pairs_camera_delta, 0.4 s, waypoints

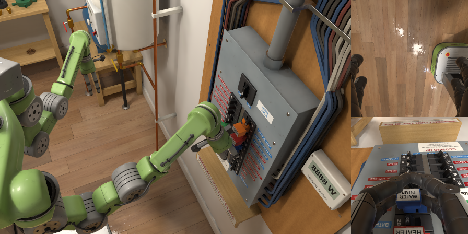R 176 113 1130, 38 44 82, -38 -73 57, 0, tips 18 -3 145, 18 6 146, -18 22 145, -18 -25 145. L -414 -173 1602, -3 62 79, 42 72 -55, 126, tips 18 74 147, 18 -74 147, -18 -74 147, -18 74 147. Base. Camera 2154, 3 -62 -79

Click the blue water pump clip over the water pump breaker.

R: position x=+5 y=-2 z=+2 rotation rx=+0.1 ry=-0.8 rz=-0.2 thumb thumb_x=+0 thumb_y=+30 thumb_z=-21 index index_x=+0 index_y=-43 index_z=-36 middle middle_x=+0 middle_y=-44 middle_z=-26 ring ring_x=+0 ring_y=+45 ring_z=-25 | L: position x=+0 y=+0 z=+1 | base forward=+0 left=+0 turn_left=+0.0
